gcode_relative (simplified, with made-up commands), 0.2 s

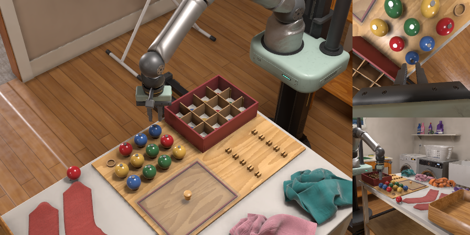R 672 -3 101, 0 0 -100, 76 -65 0, 20. Base. Camera 1362 920 1275, -45 -53 -72, -76 65 -1

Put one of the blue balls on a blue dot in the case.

G91 G1 X2.5 Y-0.8 Z-0.4 A-0.1 B0.0 C-0.8 S19.8
